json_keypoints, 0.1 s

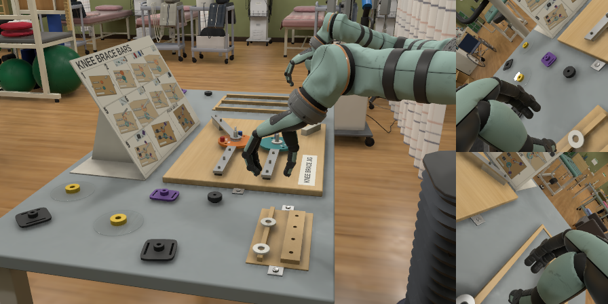R 568 -329 105, 2 -1 -100, 99 11 1, 34, tips 13 16 105, 18 62 105, 4 62 106. L 562 396 121, 0 0 -100, -100 1 0, 38, tips 13 -14 105, 21 -64 105, 6 -65 106. Base. Camera 482 1092 432, 21 -90 -37, -98 -22 -1
{"right": {"points": [566.0, -327.7, 224.6, 541.2, -331.9, 104.3, 594.7, -326.3, 105.0], "thumb": [12.6, 15.9, 104.6], "index": [17.6, 62.5, 105.2], "middle": [3.9, 62.3, 105.7]}, "left": {"points": [562.0, 395.8, 240.5, 533.3, 396.0, 120.5, 591.2, 395.7, 120.6], "thumb": [12.7, -14.0, 104.7], "index": [20.5, -64.0, 105.5], "middle": [5.6, -65.0, 105.6]}, "base": [0.0, 0.0, 0.000]}

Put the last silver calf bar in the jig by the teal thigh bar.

{"right": {"points": [542.1, -372.0, 219.2, 514.8, -373.1, 99.2, 569.0, -371.2, 99.2], "thumb": [12.7, 15.7, 104.6], "index": [17.5, 62.9, 105.2]}, "left": {"points": [562.0, 395.5, 240.6, 533.0, 395.9, 120.6, 591.4, 395.6, 120.7], "thumb": [12.8, -13.6, 104.7], "index": [20.5, -64.1, 105.4], "middle": [5.6, -65.1, 105.6]}, "base": [-0.1, 0.1, 0.000]}
